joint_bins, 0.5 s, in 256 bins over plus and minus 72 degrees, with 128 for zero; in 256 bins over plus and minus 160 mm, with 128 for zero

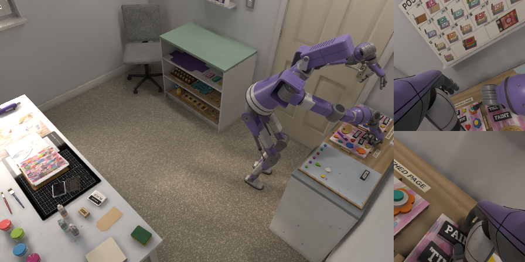R joints 100 -11 -89 37 47 -64 67, 641 95 31, -12 2 -99, 98 -14 -12, 13, tips 17 27 107, 17 66 107, 7 45 63, -10 43 56. L joints 117 44 -46 118 71 -114 60, 476 162 399, 0 0 -100, -100 0 0, 96, tips 15 12 123, 21 -106 124, 4 -106 125, -13 -107 122. Torso joints 397. Base. Camera 321 -1618 1440, -37 59 -72, 84 54 1

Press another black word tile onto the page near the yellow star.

128 128 128 128 128 128 128 56 127 124 129 127 133 129 128 128 128 128 127 128 128 128 128 128 128 128 128 255 128 128 128 128 128 128 128 128 128 128 128 128 128 128 128 128
